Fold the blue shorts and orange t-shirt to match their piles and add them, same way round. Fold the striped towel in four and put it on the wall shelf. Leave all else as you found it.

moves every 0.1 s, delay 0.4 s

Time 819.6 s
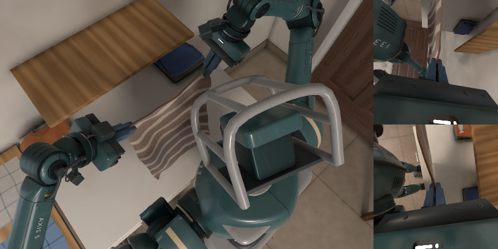C564 R514645356461590482434486574003e586638401 L471645318553561559434486573003e425651223

R499519503503500503500 L497519501502501502500
R495517508504499503500 L493517506503500503500
R490515513504499503500e505507502 L489515511504500504500
R486514517505500504500 L485515515505500505500
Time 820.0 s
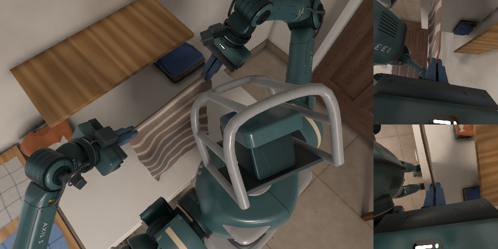C564 R516651355460590484434484574003e589641403 L472650316552561561434483573003e425656220

R485514517505500505500 L484515516505500505500
R486515516505500505500 L485515515505500505500
R488515515505500504500 L486516513505500505500
R488516515505501504500 L487517512505499505500
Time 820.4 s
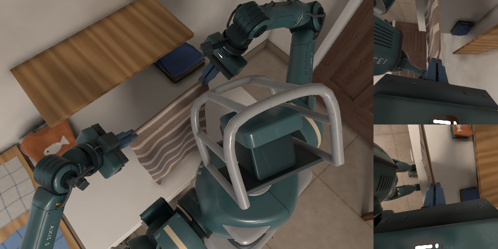C564 R512658359456589489435477572003e591645404 L468657319549560563435477573003e425658219

R488517514505501505500 L487517512505499505500
R489517514505500505500 L487517513505500505500
R489516514505500505500 L487517513505500505500
R489517514505500504500 L487517512505500504500e500501500
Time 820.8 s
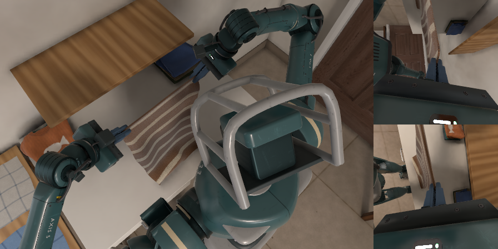C564 R507665366450587495436468570003e591649405 L463664326545558567437467571003e425660220

R489517513506500504500 L488517511505500504500
R489517513506500505500 L488516512505499505500
R489517513505500505500 L487518512505499505500
R489517514505500505500 L487518512505500505500
